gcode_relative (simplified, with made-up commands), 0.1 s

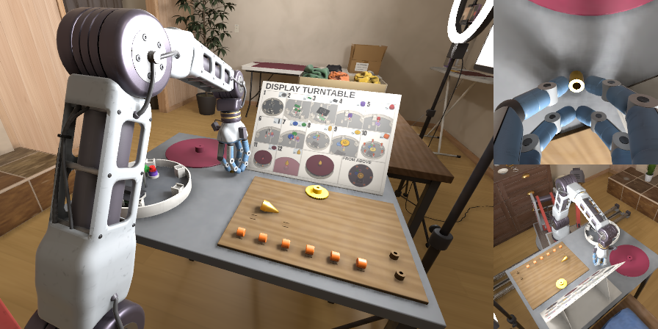R 809 86 786, -1 -15 -99, 99 -15 1, 15, tips 19 -14 147, 18 17 147, -18 7 147, -18 -8 147. Base. Camera 246 -306 1168, 75 47 -48, 55 -83 5

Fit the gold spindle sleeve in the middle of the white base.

G91 G1 X-0.2 Y0.1 Z1.2 A0.0 B0.0 C0.0 S0.0
M100 (thumb) 0.1 2.6 -1.1
M100 (index) 0.0 -3.4 -1.0
M100 (middle) 0.0 -2.5 -1.4
M100 (ring) 0.0 2.1 -1.8
